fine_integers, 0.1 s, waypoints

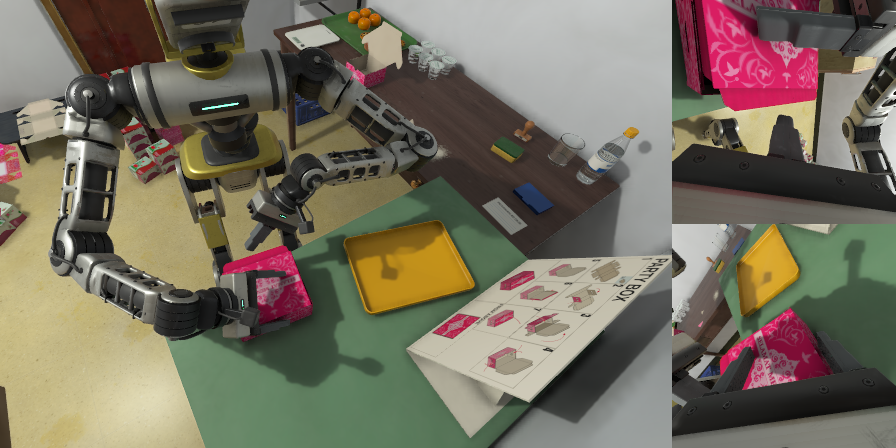R 473 18 921, -12 78 -62, 90 -18 -40, 88. L 335 -11 933, 20 -70 -69, -10 -72 69, 0. Base. Camera 735 -5 1570, -51 25 -82, 34 94 7
47316,1803,92133,-18890,-12763,-4796,8790,33536,-1092,93276,23516,-257,2827,0,0,0,0

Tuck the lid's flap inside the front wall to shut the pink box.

47879,1597,92933,-19794,-11098,-4013,8790,33569,-1153,93339,23518,-261,2826,9,15,8,-1
